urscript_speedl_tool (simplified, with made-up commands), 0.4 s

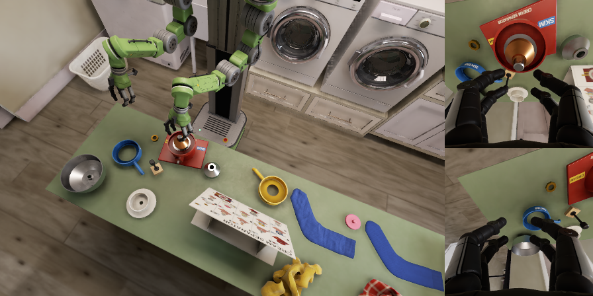R -450 836 648, -20 95 -26, 80 0 -60, 40, tips 18 -28 147, 18 28 147, -18 27 146, -18 -28 146. L -180 870 484, -20 95 -25, 85 4 -52, 47, tips 18 31 147, 18 -31 146, -18 -31 146, -18 30 147. Base. Camera 1080, 3 90 43, 100 -3 0

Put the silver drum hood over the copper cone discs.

right: speedl(in_tool([0.000, -0.001, 0.000, 0.00, 0.00, 0.00]), a=5)
right: rq_move(172)
right: set_thumb([0.000, 0.000, 0.000])
right: set_index([0.000, 0.000, 0.000])
right: set_middle([0.000, 0.000, 0.000])
right: set_ring([0.000, 0.000, 0.000])
left: speedl(in_tool([0.001, 0.154, -0.025, -0.16, 0.00, -0.38]), a=5)
left: rq_move(142)
left: set_thumb([0.000, 0.008, 0.000])
left: set_index([0.000, -0.012, 0.000])
left: set_middle([0.000, -0.012, 0.000])
left: set_ring([0.000, 0.015, -0.001])
set_base([0.000, 0.000, 0.000])
